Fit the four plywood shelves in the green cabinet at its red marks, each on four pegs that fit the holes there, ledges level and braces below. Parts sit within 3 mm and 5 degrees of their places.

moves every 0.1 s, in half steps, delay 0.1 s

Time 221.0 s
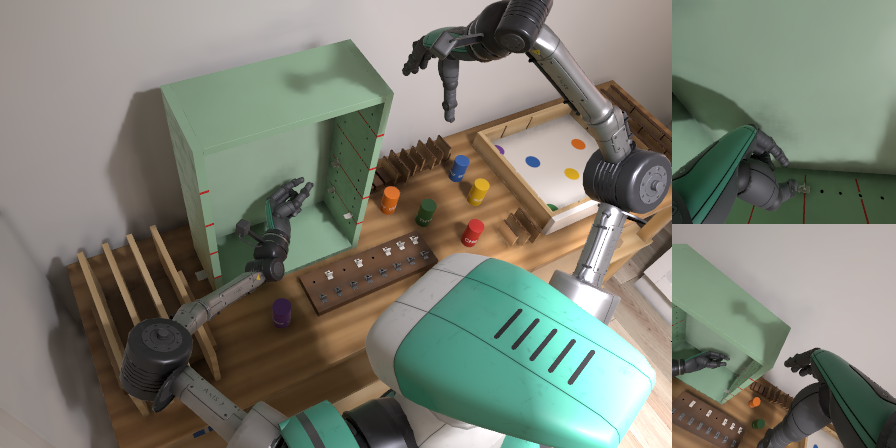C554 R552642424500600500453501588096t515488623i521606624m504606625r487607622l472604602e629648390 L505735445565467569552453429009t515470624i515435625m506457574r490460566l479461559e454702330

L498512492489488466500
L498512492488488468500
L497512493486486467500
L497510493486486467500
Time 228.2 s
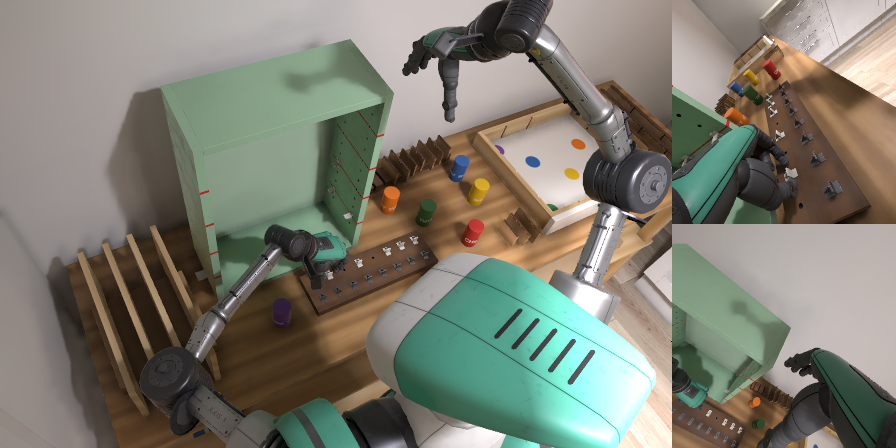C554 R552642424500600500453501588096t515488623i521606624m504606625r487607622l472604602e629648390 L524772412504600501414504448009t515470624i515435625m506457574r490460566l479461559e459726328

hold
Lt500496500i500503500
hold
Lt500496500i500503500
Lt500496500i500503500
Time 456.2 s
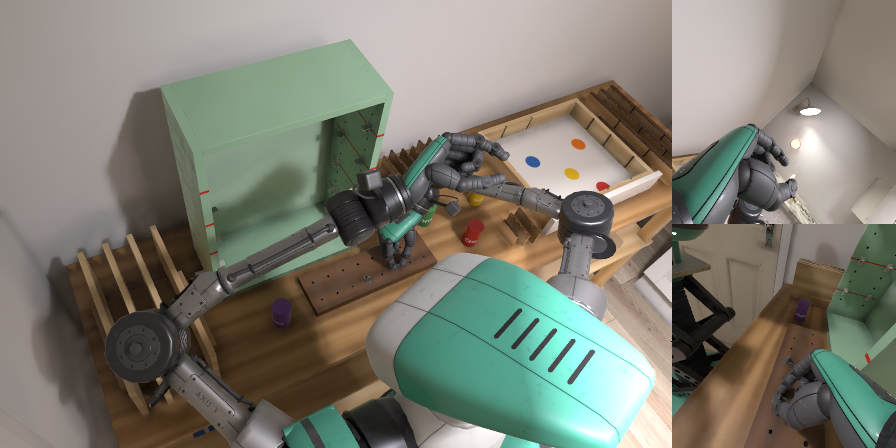C554 R565771420516591461409498459002t515534624i516558626m507544568r490541561l478540555e643701407 L572638383598489482486529405009t515470624i515435625m507457574r490460566l478461559e456683328

hold
hold
hold
R500486500
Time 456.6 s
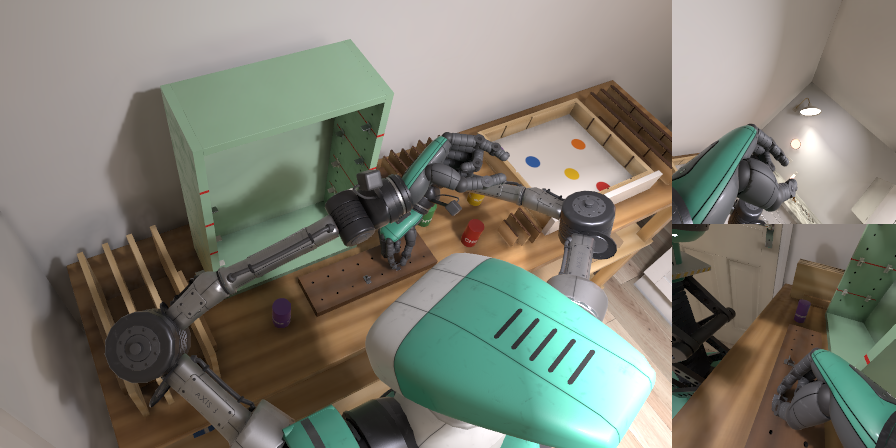C554 R565770420516591461409498459002t515534624i516558626m507544568r490541561l478540555e643700407 L572638383598489482486529405009t515470624i515435625m507457574r490460566l478461559e456683328

R500470500
R500446500
R498430496497502501500e512474493
R492428483493514500500
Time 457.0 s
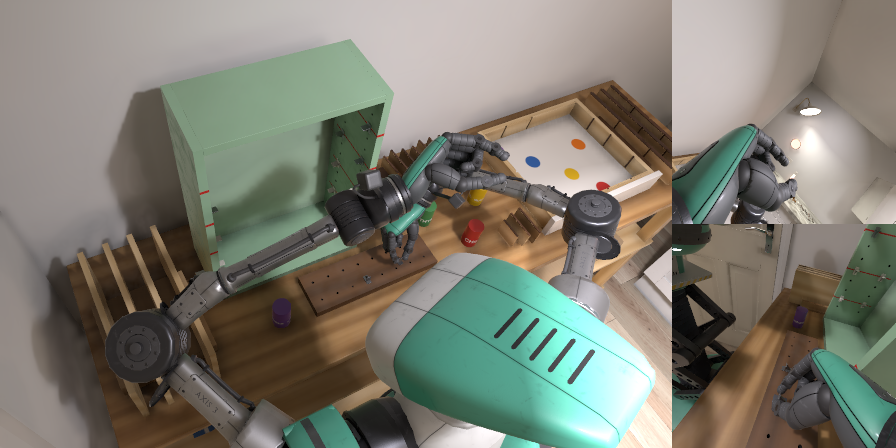C554 R565762420516591461409498459002t515534625i516558626m507544568r490541561l478540555e645699407 L572638383598489482486529405009t515470624i515435625m507457574r490460566l478461559e456683328

R483436467490526501500
R471442457487534501500
R462448453486536500500
R452450454486536503500
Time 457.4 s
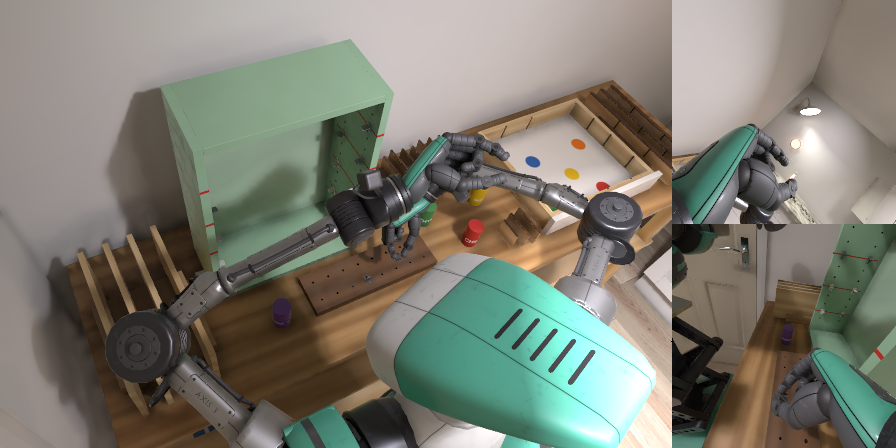C554 R560748413507587452402496479002t515534625i516558626m507544568r490541561l478540555e651695403 L572638383598489482486529405009t515470624i515435625m507457574r490460566l478461559e456683328

R442450457486536503500e510486492
R434452461485536504500
R429452465486534507500
R426452470485534509500
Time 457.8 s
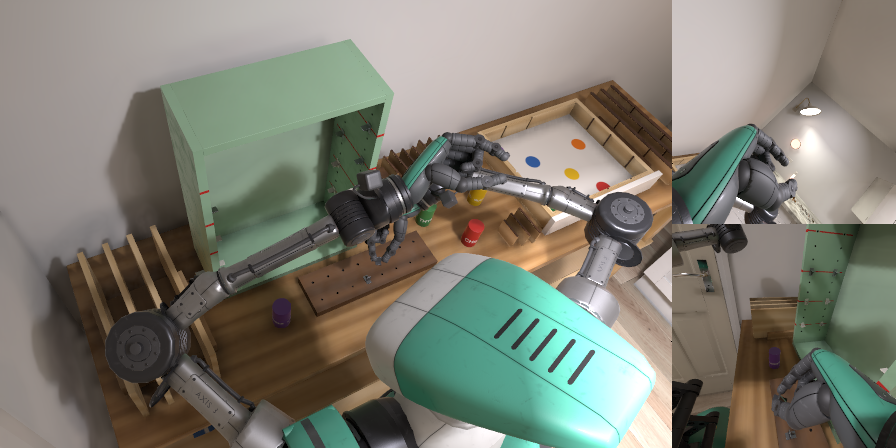C554 R546738403490582443400493506002t515534625i516558626m507544568r490541561l478540555e653692401 L572638383598489482486529405009t515470624i515435625m507457574r490460566l478461559e456683328

R421452474485534509500
R419454480482532512500e478480512
R419454485482530517500e468480515
R421454489481528518500
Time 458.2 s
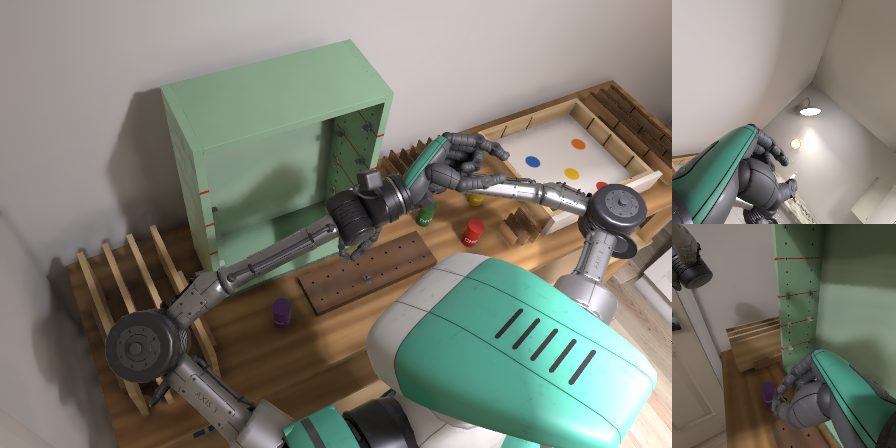C554 R528727398470573438406487531002t515534625i516558626m507544568r490541561l478540555e649689403 L572638383598489482486529405009t515470624i515435625m507457574r490460566l478461559e456683328

R422458494479526517500
R422456501480526520500e461512520
R423458504477524523500
R427458509476522525500
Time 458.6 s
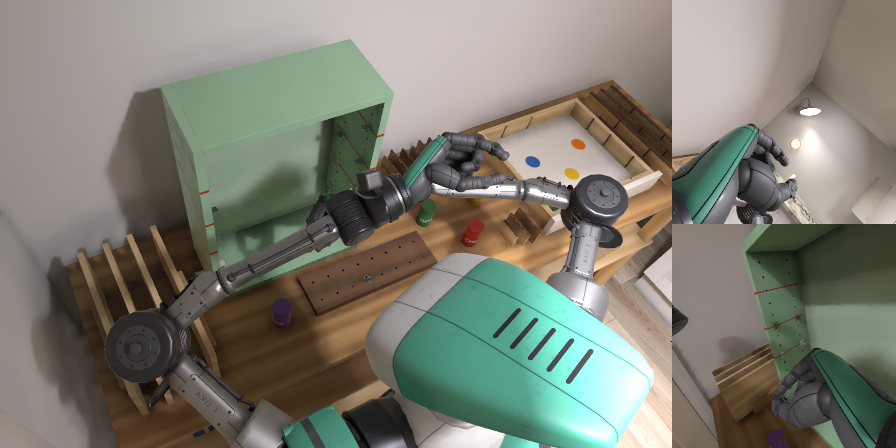C554 R510717397449558436416481550002t515534625i516558626m507544568r490541561l478540555e641688407 L572638383598489482486529405009t515470624i515435625m507457574r490460566l478461559e456683328

R429460513477520523500
R431462517477520523500
R436462520475518524500
R440462525475516524500
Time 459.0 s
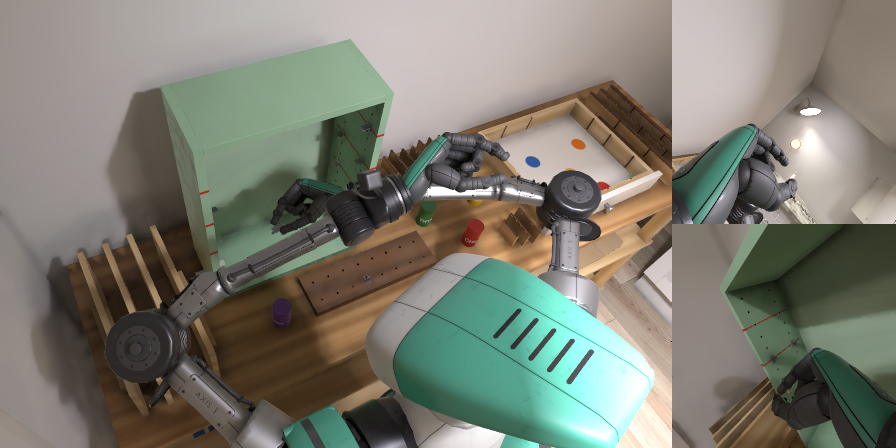C554 R494707400431536436428478565002t515534625i516558626m507544568r490541561l478540555e631691411 L572638383598489482486529405009t515470624i515435625m507457574r490460566l478461559e456683328

R445464528473516523500
R451466530471516522500
R455466532471514522500
R460466536471512522500
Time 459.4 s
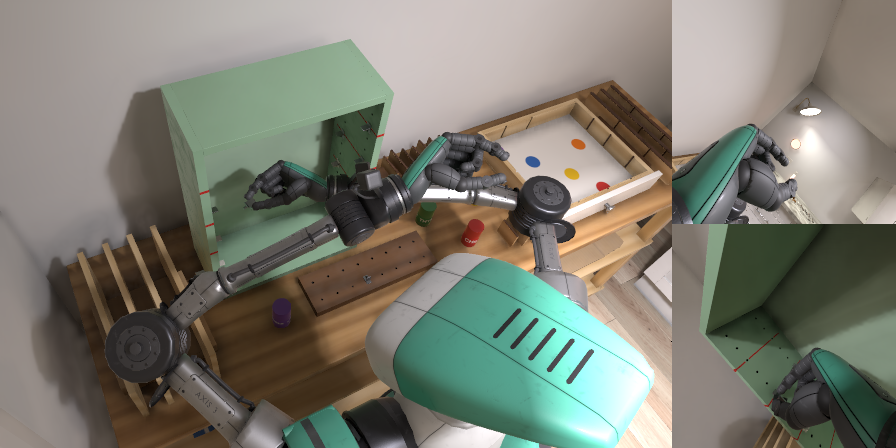C554 R482698406421510440439482577002t515534625i516558626m507544568r490541561l478540555e621699414 L572638383598489482486529405009t515470624i515435625m507457574r490460566l478461559e456683328

R464468541470512521500
R467470543468512520500
R470472542468510520500
R473472544468508520500
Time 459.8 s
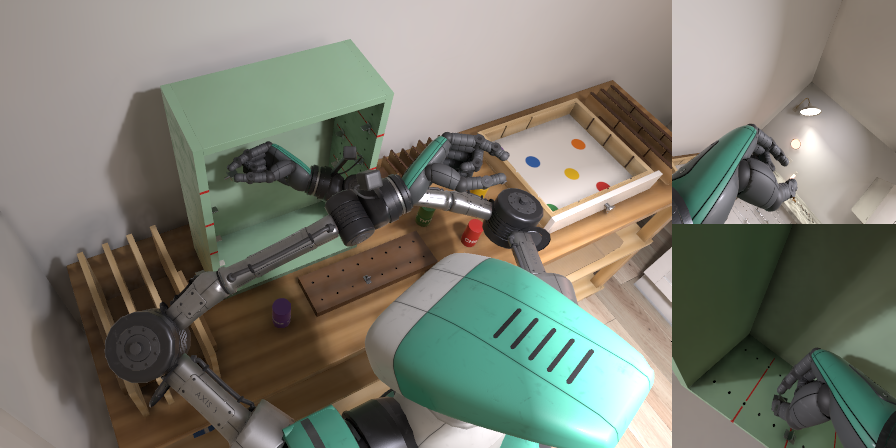C554 R474690415416485447448492585002t515534625i516558626m507544568r490541561l478540555e611710414 L572638383598489482486529405009t515470624i515435625m507457574r490460566l478461559e456683328

R474476543467506517500
R476480539468504515500
R475482534473502516500
R466488518481502511500
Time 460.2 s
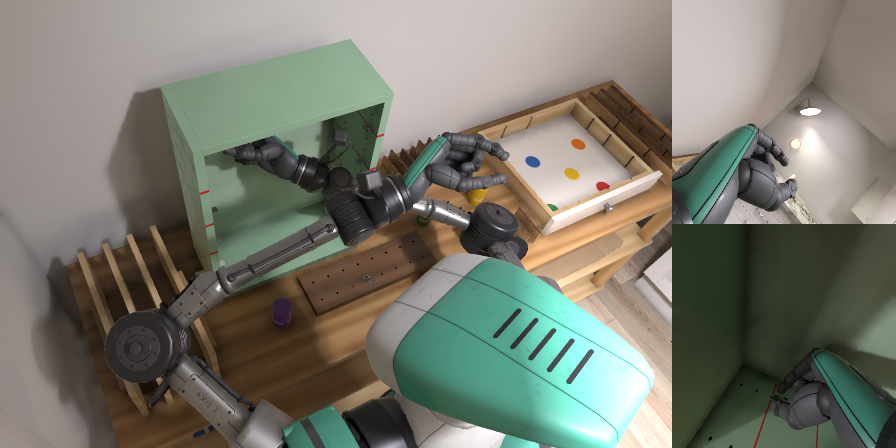C554 R469685425418463457451506587002t515534625i516558626m507544568r490541561l478540555e602719411 L572638383598489482486529405009t515470624i515435625m507457574r490460566l478461559e456683328

R460496502489500505500
R467498492
R479500488502500501500
R490498493
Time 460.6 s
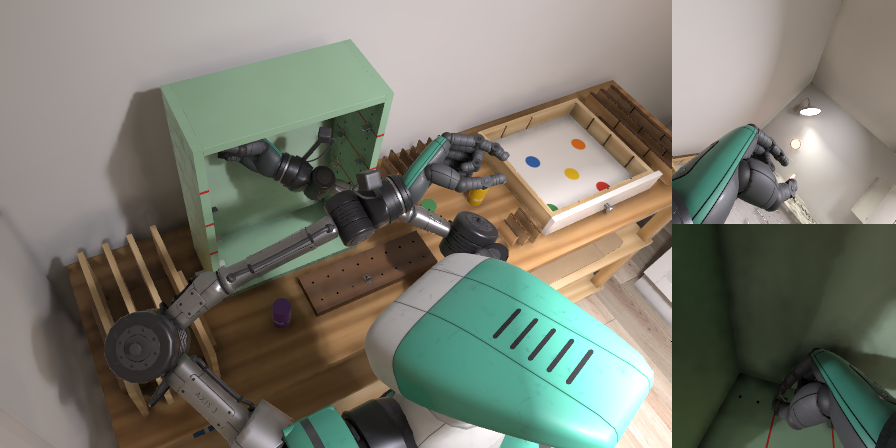C554 R461684426419457459451510587002t515534625i516558626m507544568r490541561l478540555e592723408 L572638383598489482486529405009t515470624i515435625m507457574r490460566l478461559e456683328

R497500498
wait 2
R499498494502502501500
R496496488503504502500
R493498488
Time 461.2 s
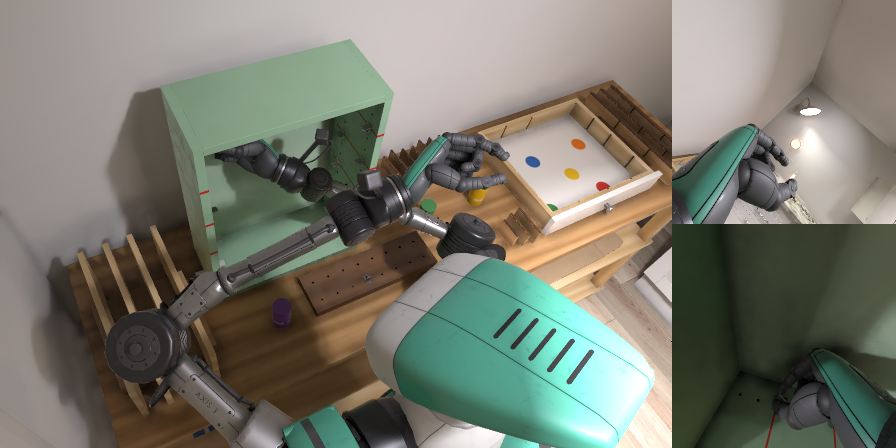C554 R461683425419457459452509587002t515534625i516558626m507544568r490541561l478540555e590723407 L572638383598489482486529405009t515470624i515435625m507457574r490460566l478461559e456683328

R494500494502502501500
hold
hold
hold
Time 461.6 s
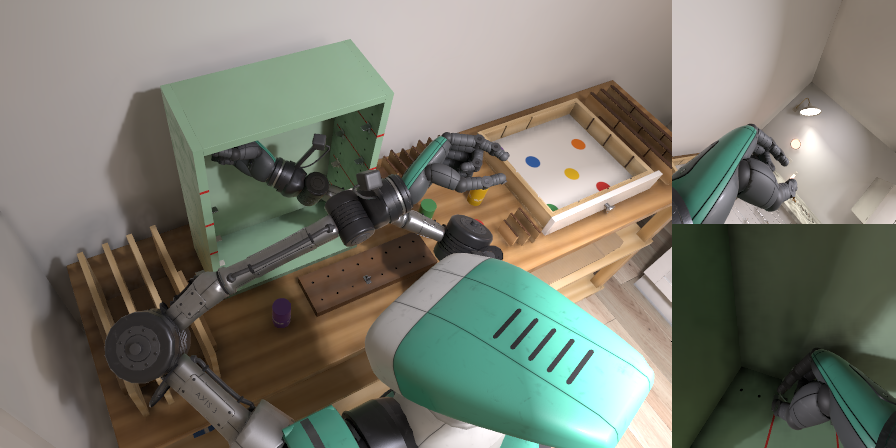C554 R459683423419457460453507588002t515534625i516558626m507544568r490541561l478540555e589724406 L572638383598489482486529405009t515470624i515435625m507457574r490460566l478461559e456683328

hold
hold
R498498499498500499500
R497498498
R497498498498500499500
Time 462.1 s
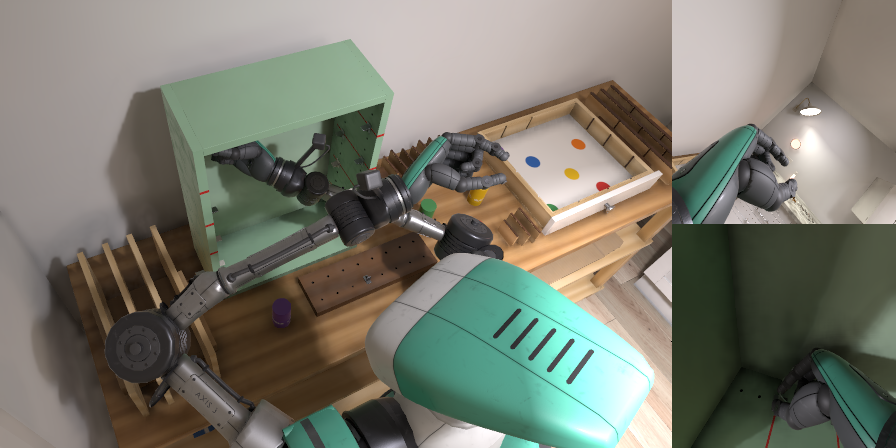C554 R459683423419457460453508588002t515534625i516558626m507544568r490541561l478540555e589724406 L572638383598489482486529405009t515470624i515435625m507457574r490460566l478461559e456683328

R497500498
hold
R497498501
R500498500
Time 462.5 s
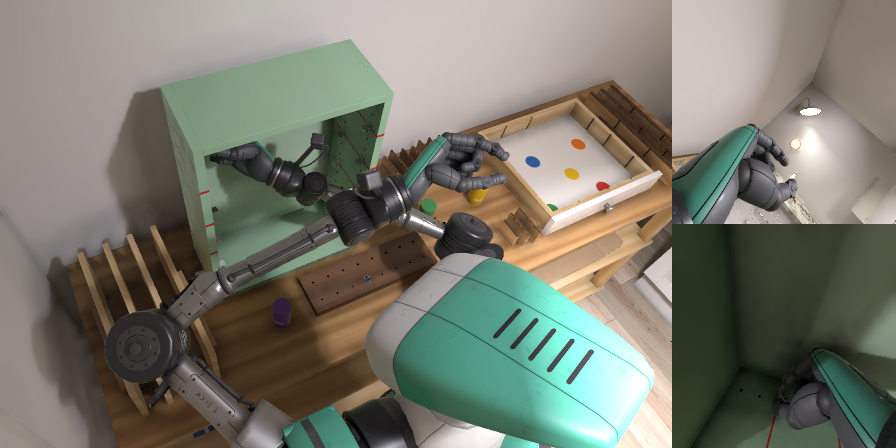C554 R459683423419457461453508588002t515534625i516558626m507544568r490541561l478540555e589723407 L572638383598489482486529405009t515470624i515435625m507457574r490460566l478461559e456683328

R501498498
R501500498
hold
R498500499
hold
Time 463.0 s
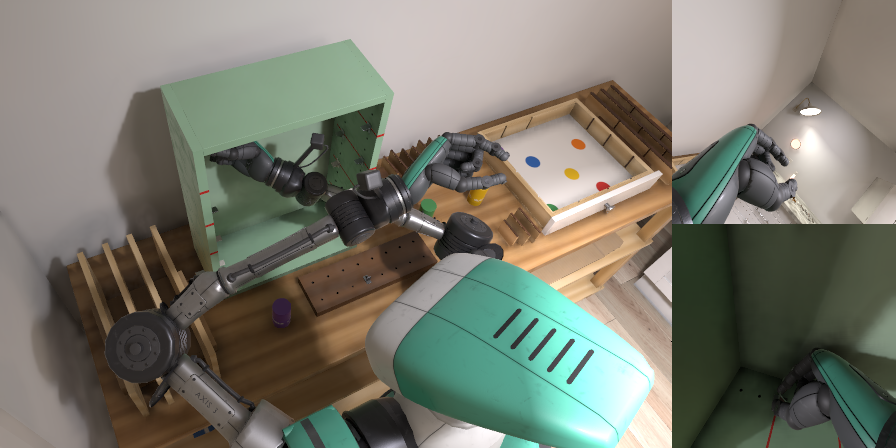C554 R459683423419457461453508588002t515534625i516558626m507544568r490541561l478540555e589723407 L572638383598489482486529405009t515470624i515435625m507457574r490460566l478461559e456683328

hold
hold
R498498499
hold
hold
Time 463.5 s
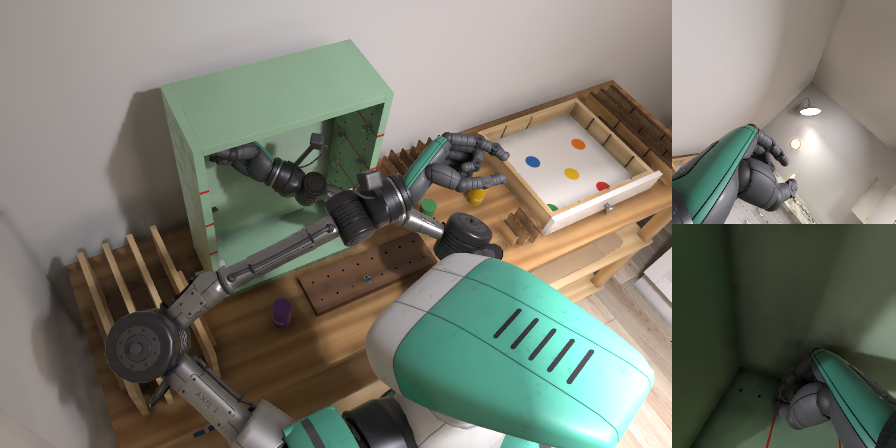C554 R458683423419457461453508588002t515534625i516558626m507544568r490541561l478540555e589723407 L572638383598489482486529405009t515470624i515435625m507457574r490460566l478461559e456683328

hold
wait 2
R499498497
hold
hold
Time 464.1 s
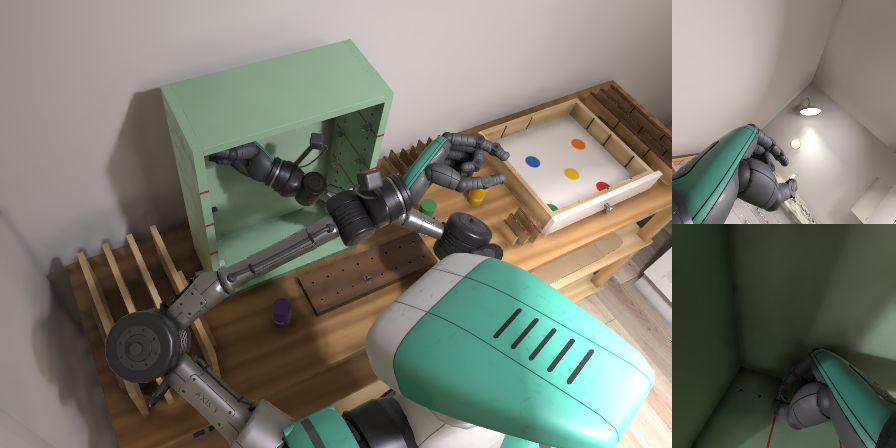C554 R458683423419457461453508588002t515534625i516558626m507544568r490541561l478540555e589723407 L572638383598489482486529405009t515470624i515435625m507457574r490460566l478461559e456683328

hold
R502500501
R504500501
R504498501
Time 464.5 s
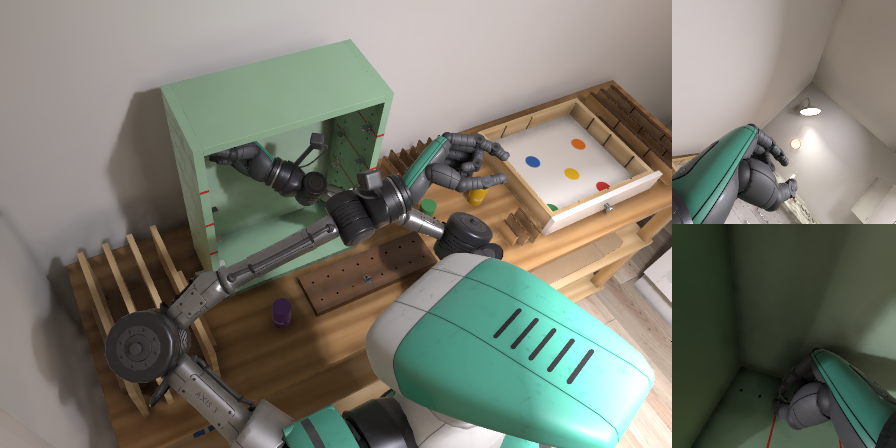C554 R458683423419457461453508588002t515534625i516558626m507544568r490541561l478540555e589723407 L572638383598489482486529405009t515470624i515435625m507457574r490460566l478461559e456683328

R504498501
hold
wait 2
R498500499
R496500499501500503500
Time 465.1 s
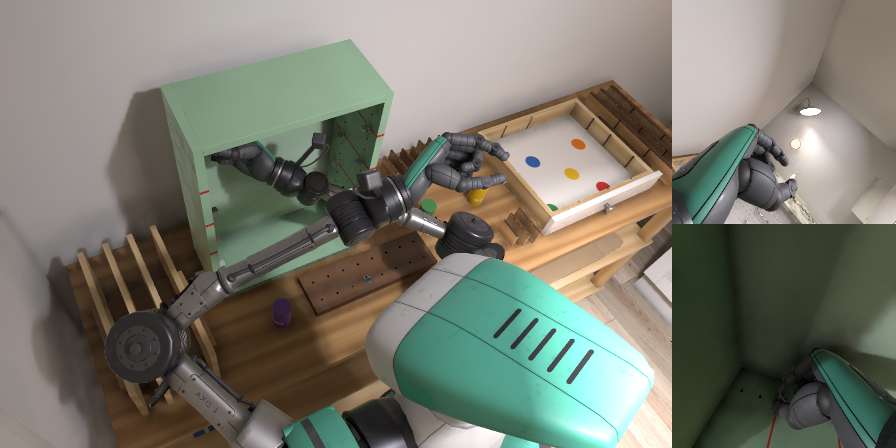C554 R459683423419457461453508588002t515534625i516558626m507544568r490541561l478540555e590722407 L572638383598489482486529405009t515470624i515435625m507457574r490460566l478461559e456683328

R496500499
R497500501
R500498500
R501500498
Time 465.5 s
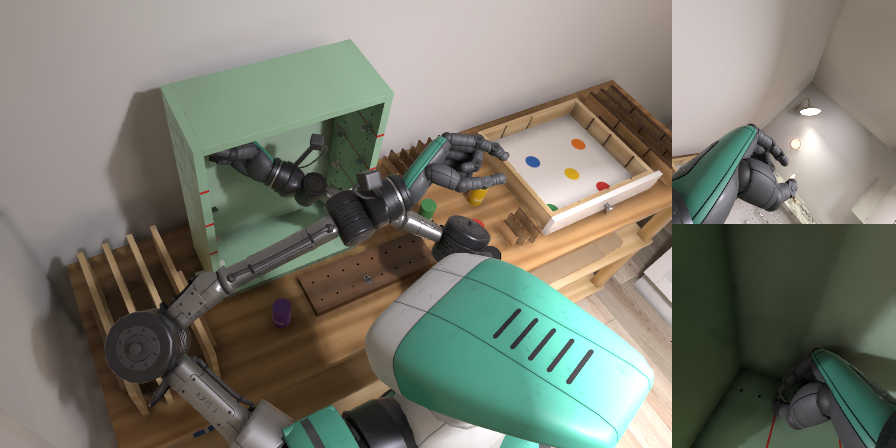C554 R458683423419456460453508588002t515534625i516558626m507544568r490541561l478540555e588724406 L572638383598489482486529405009t515470624i515435625m507457574r490460566l478461559e456683328

hold
R498500499
R497498501
hold
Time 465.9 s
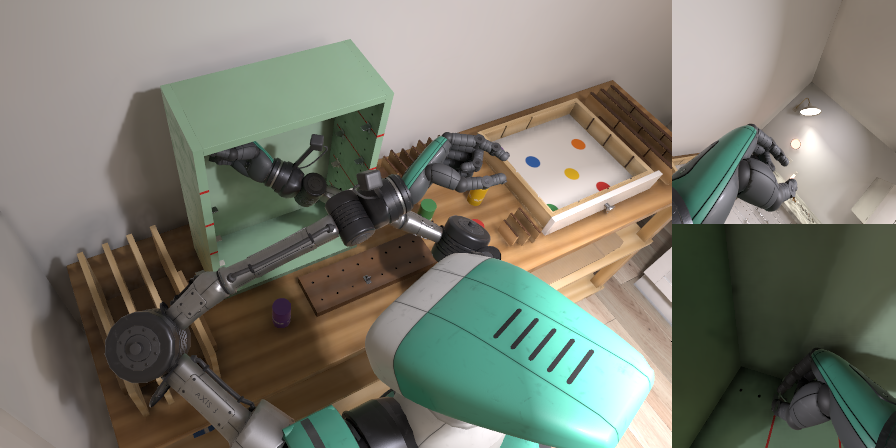C554 R458683423419456461453508588002t515534625i516558626m507544568r490541561l478540555e588724406 L572638383598489482486529405009t515470624i515435625m507457574r490460566l478461559e456683328

hold
hold
R501500498
hold
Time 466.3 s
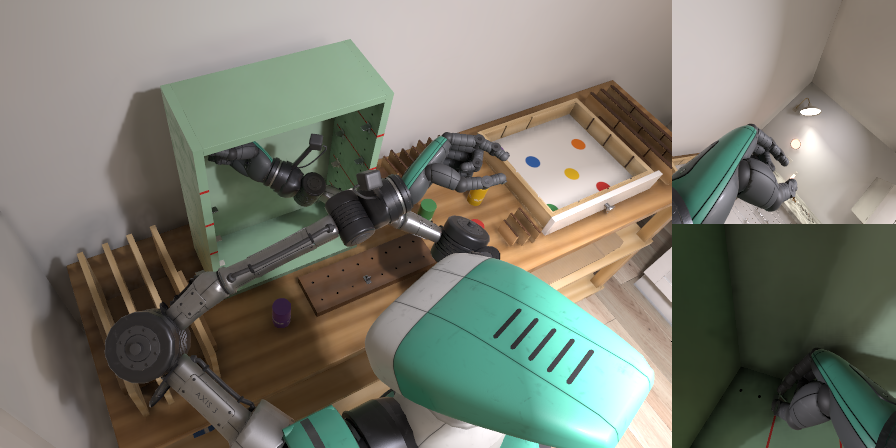C554 R458683423419456461453508588002t515534625i516558626m507544568r490541561l478540555e588724406 L572638383598489482486529405009t515470624i515435625m507457574r490460566l478461559e456683328

hold
hold
R498498499
hold
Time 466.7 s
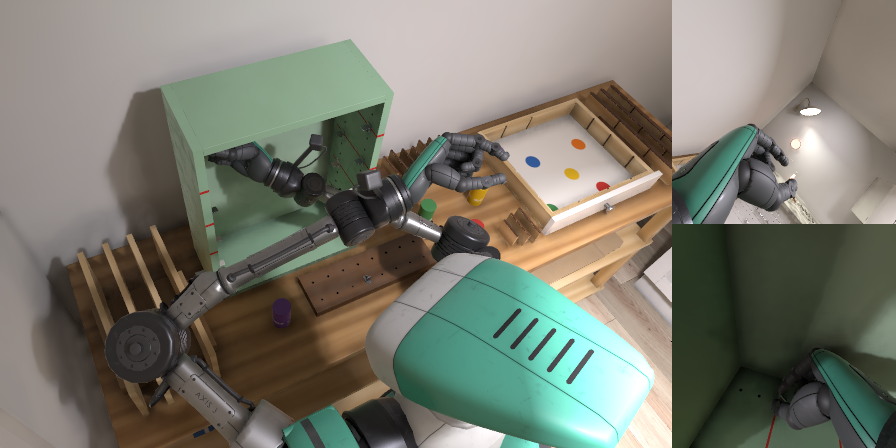C554 R458683423419456461453508588002t515534625i516558626m507544568r490541561l478540555e588724406 L572638383598489482486529405009t515470624i515435625m507457574r490460566l478461559e456683328

hold
hold
R498500499
hold
hold
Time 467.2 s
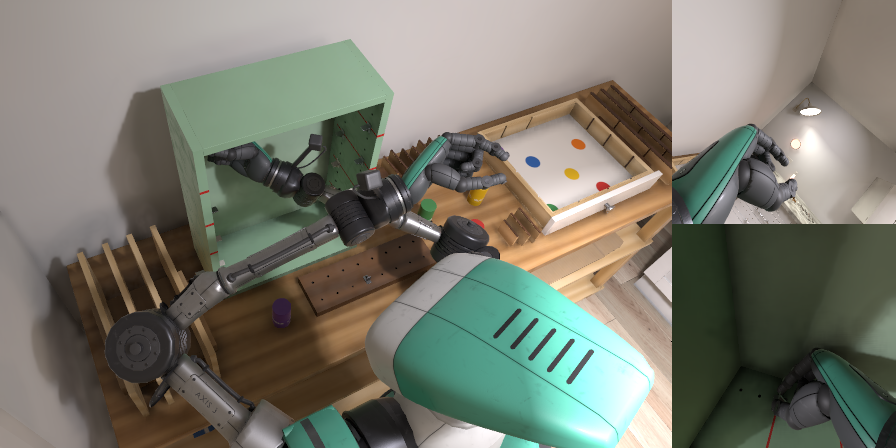C554 R458683423419456461453508588002t515534625i516558626m507544568r490541561l478540555e587724405 L572638383598489482486529405009t515470624i515435625m507457574r490460566l478461559e456683328

hold
R497498498503500499500
R493498496
R493498496
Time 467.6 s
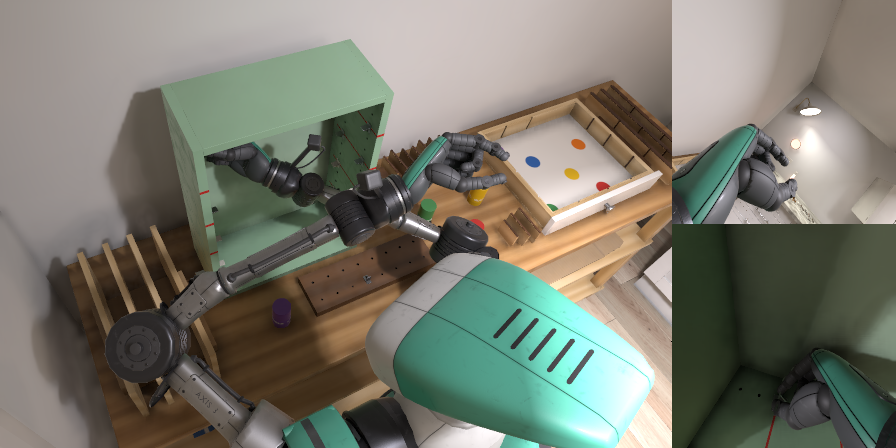C554 R457683423419457460453507588002t515534625i516558626m507544568r490541561l478540555e587724405 L572638383598489482486529405009t515470624i515435625m507457574r490460566l478461559e456683328

R493500496
hold
R497500498
hold
hold
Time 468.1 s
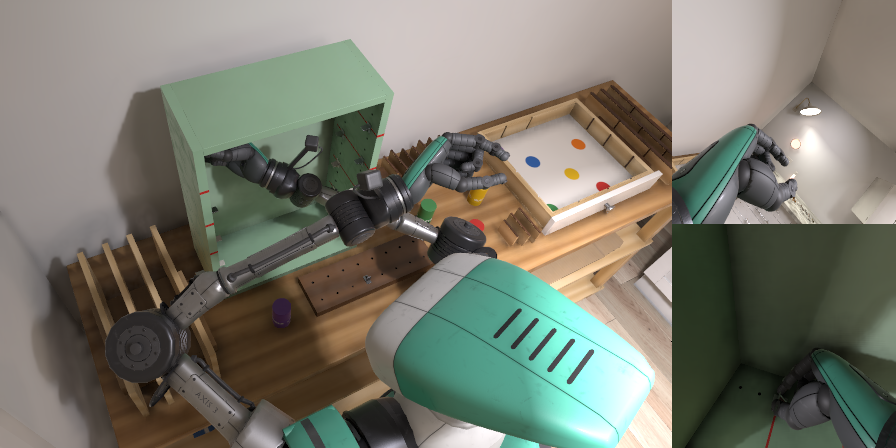C554 R456683422419457460453507588002t515534625i516558626m507544568r490541561l478540555e586724405 L572638383598489482486529405009t515470624i515435625m507457574r490460566l478461559e456683328

hold
Rt500503499i500498499
Rt499500500i500501500
Rt500499500
Rt500498500i500502500
Rt500498500i500502500
Rt500497500i499503500
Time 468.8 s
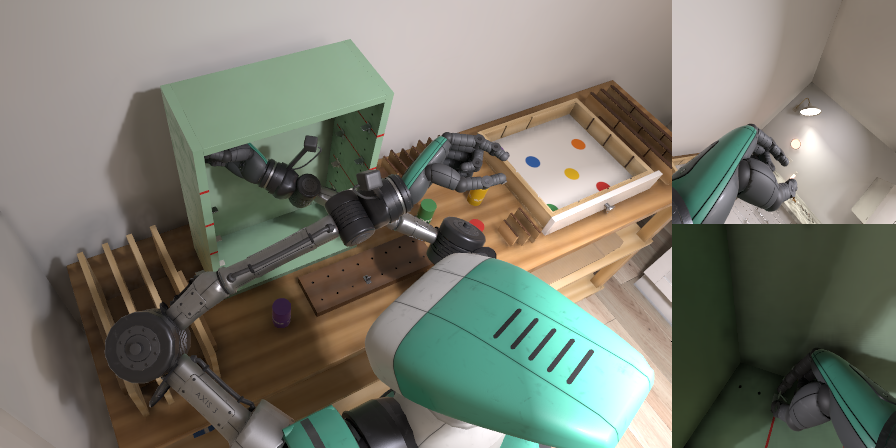C554 R456683422419457460453507588005t515532625i516559626m507544568r490541561l478540555e585724405 L572638383598489482486529405009t515470624i515435625m507457574r490460566l478461559e456683328

Rt500494500i499506500m500500502r500500502l500500502
R501498498t500495500i499504500m500499503
Rt500498500m500499504l501499502
Rr500500502l500500502
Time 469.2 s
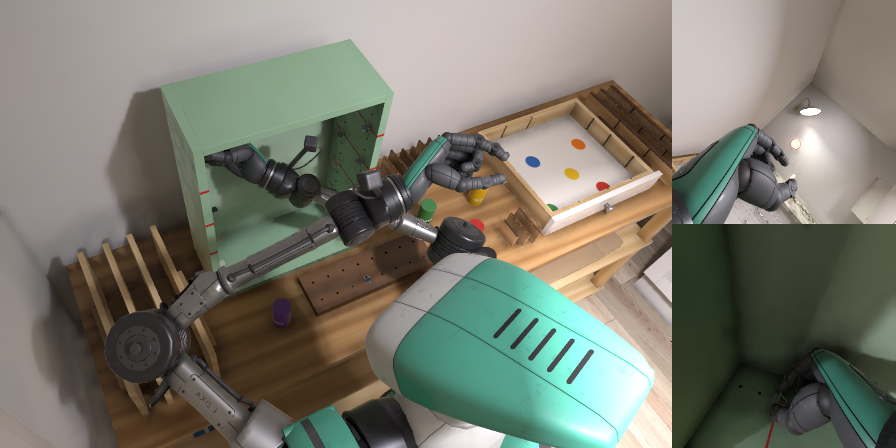C554 R456683422419457460453507588012t515527625i515564626m507543571r490541563l478540557e585724405 L572638383598489482486529405009t515470624i515435625m507457574r490460566l478461559e456683328

R503500502m499500502l500500502
R510500507m499501502r500500502
R519498510t500501500
R527498513t500502500r500499501
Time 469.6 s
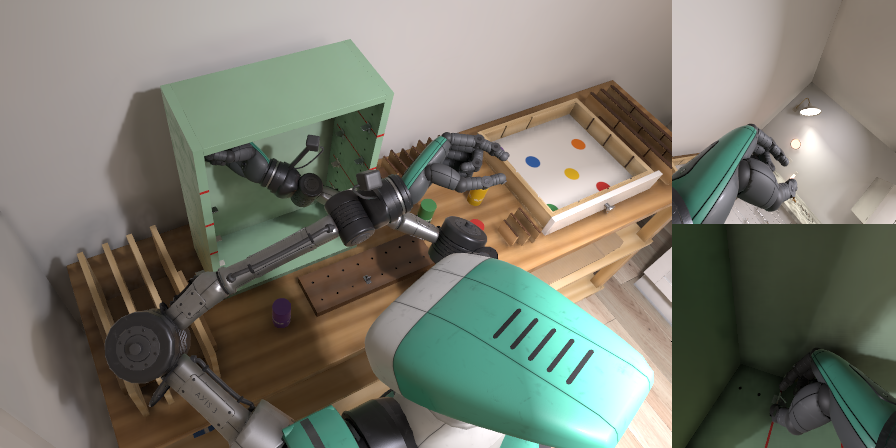C554 R457683423419457460453507588012t515528625i515564626m506543573r490541565l478539559e586724405 L572638383598489482486529405009t515470624i515435625m507457574r490460566l478461559e456683328

R541500515501498498500
R554502512504498498500
R557506497514498497500
R546518470527496492500
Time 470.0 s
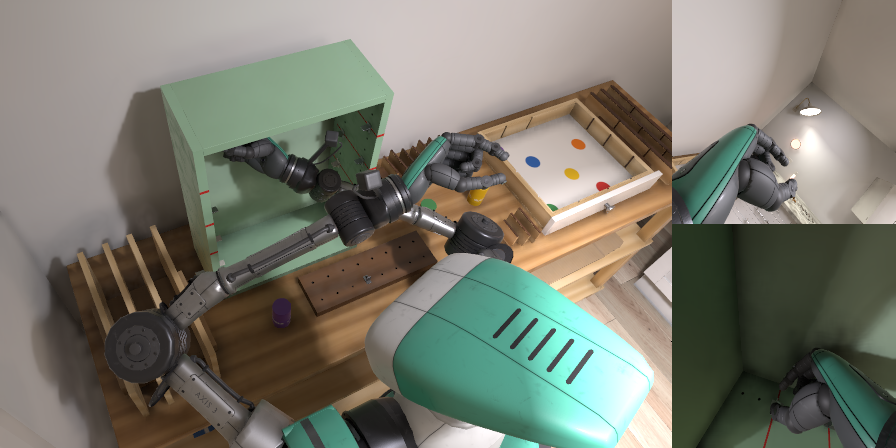C554 R467684425419459459453505588010t515530625i515564626m506544574r490540566l478539559e595724408 L572638383598489482486529405009t515470624i515435625m507457574r490460566l478461559e456683328

R538524450534494489500
R533526443534492489500
R531530442534488489500
R533532443537488488500
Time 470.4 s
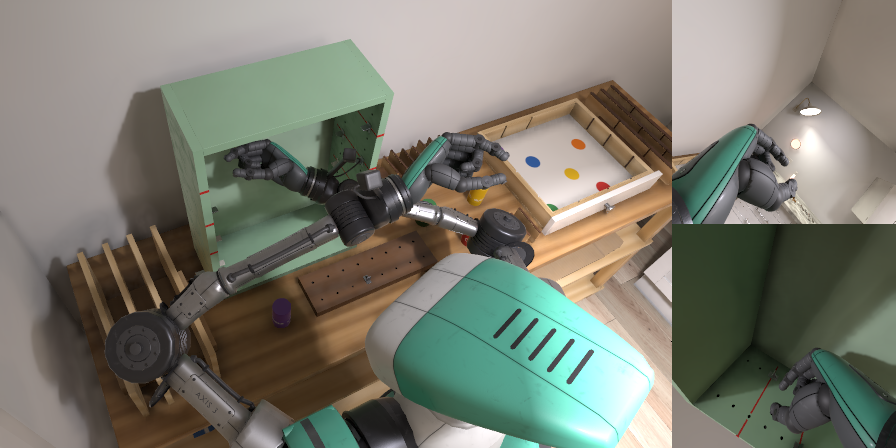C554 R475690415418477447448489585010t515530625i515564626m506544574r490540566l478539559e607723410 L572638383598489482486529405009t515470624i515435625m507457574r490460566l478461559e456683328

R534536448535488487500
R535534451535486487500
R536536457535486487500
R539536463535486487500
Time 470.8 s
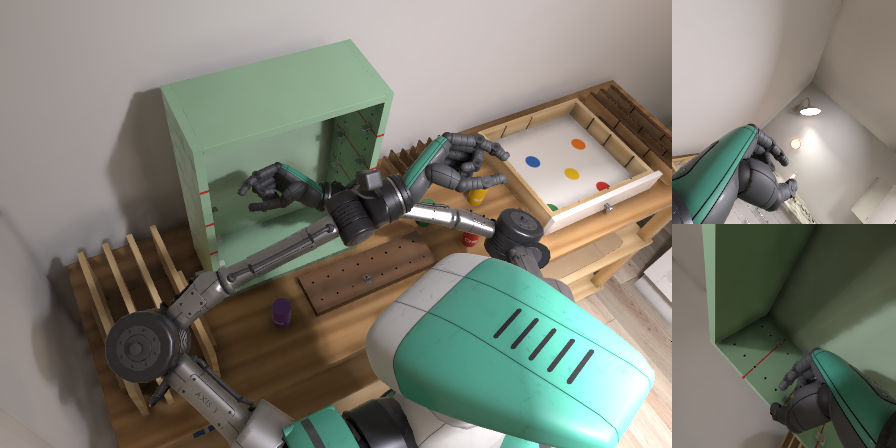C554 R483699403423500436439473574010t515530625i515564626m506544574r490540566l478539559e616722411 L572638383598489482486529405009t515470624i515435625m507457574r490460566l478461559e456683328

R540538469533486486500
R541538474533486486500
R542538480533486486500
R543538485533486486500
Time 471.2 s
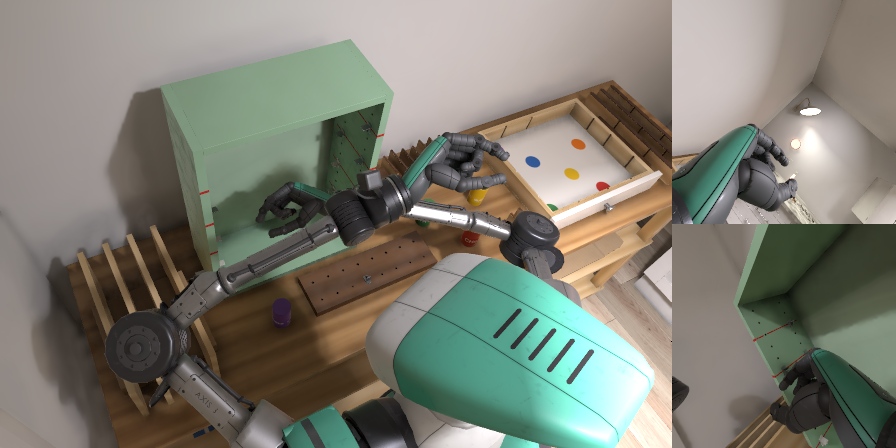C554 R492708397431524432429463559010t515530625i515564626m506544574r490540566l478539559e624722410 L572638383598489482486529405009t515470624i515435625m507457574r490460566l478461559e456683328

R543538490533486486500e532492495
R544536495532486485500e529488495
R544538498532484485500e528490494
R545540501533484486500e526492493
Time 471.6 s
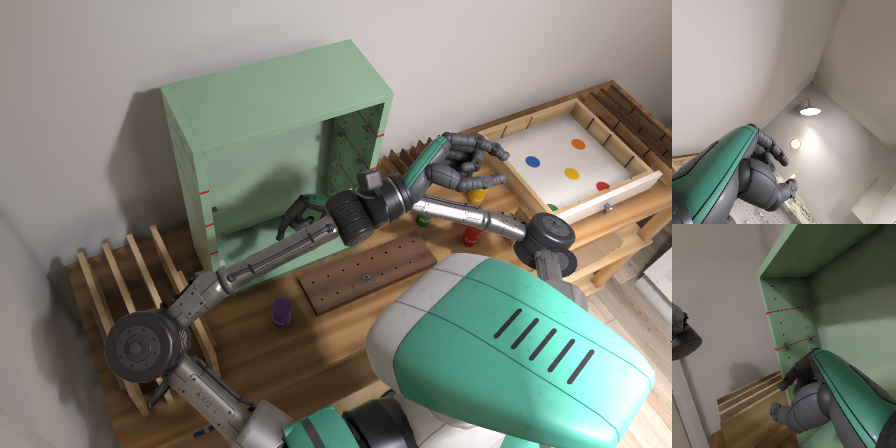C554 R502717395441548435419458542010t515530625i515564626m506544574r490540566l478539559e631721409 L572638383598489482486529405009t515470624i515435625m507457574r490460566l478461559e456683328

R547540505532484488500e526490493
R549538506530484487500e526490493
R549538509532484485500e523490494
R550540511532482485500e522490495
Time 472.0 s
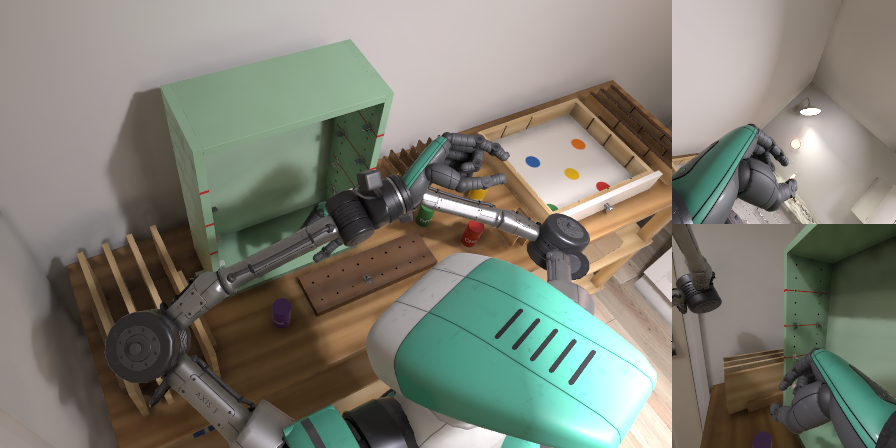C554 R513727396455568442411459522010t515530625i515564626m506544574r490540566l478539559e637719407 L572638383598489482486529405009t515470624i515435625m507457574r490460566l478461559e456683328

R549540513530482487500e521490494
R549540516530482487500e521490494
R550538519532480488500e518488495
R548540518530480487500
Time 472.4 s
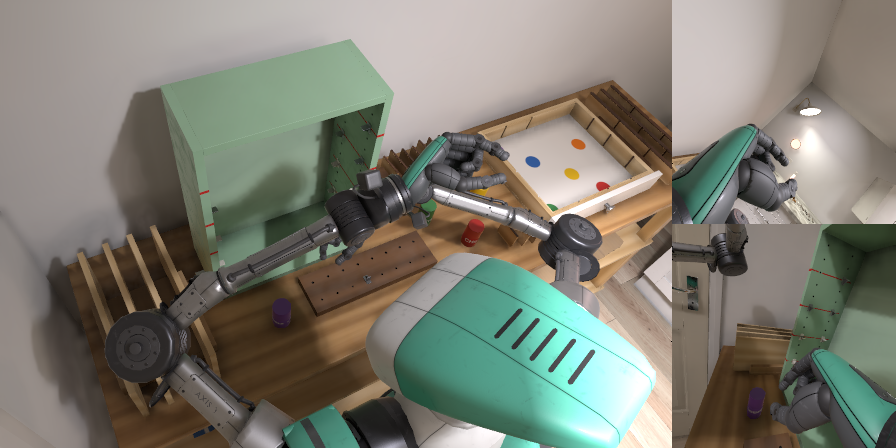C554 R524737400469584455406466500010t515530625i515564626m506544574r490540566l478539559e642717405 L572638383598489482486529405009t515470624i515435625m507457574r490460566l478461559e456683328

R547540519530480487500
R548542522530480487500
R547540524530480487500
R543540521529480488500
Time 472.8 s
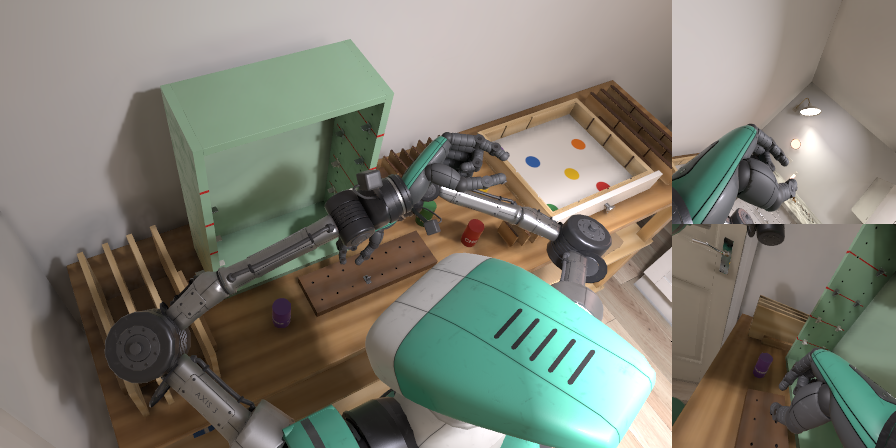C554 R536746405483595472405477479010t515530625i515564626m506544574r490540566l478539559e646715404 L572638383598489482486529405009t515470624i515435625m507457574r490460566l478461559e456683328

R541542522529478488500
R536544521528478487500
R530544520524482489500
R522546514516488494500
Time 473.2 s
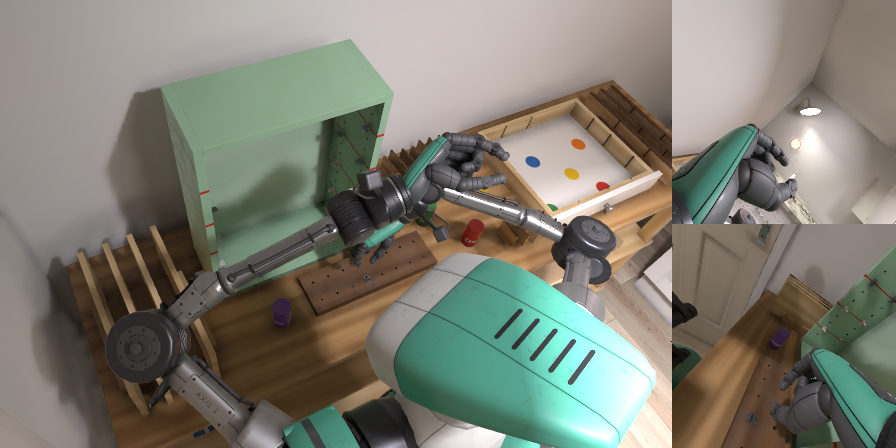C554 R545756411495599491408492461010t515530625i515564626m506544574r490540566l478539559e648715403 L572638383598489482486529405009t515470624i515435625m507457574r490460566l478461559e456683328

R513544506508494496500
R506534499
R501520496
hold
